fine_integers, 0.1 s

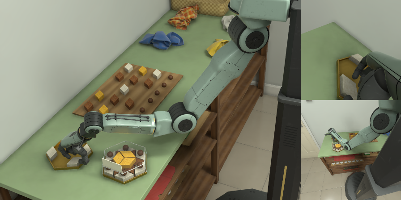R 681 357 802, 0 0 -100, 100 -8 0, 28, tips 22 24 129, 22 89 130, 8 52 89, -13 49 79. Base. Camera -228 1336 1996, 39 -72 -58, -90 -42 -8
68064,35674,80168,23115,21233,36,2758,2245,2368,12880,2218,8855,13010,794,5217,8867,-1343,4873,7902,0,0,0

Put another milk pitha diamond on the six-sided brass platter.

68209,34478,81852,22835,21534,34,2789,2269,2381,12860,2224,8839,13005,796,5213,8864,-1341,4882,7896,2,0,-3
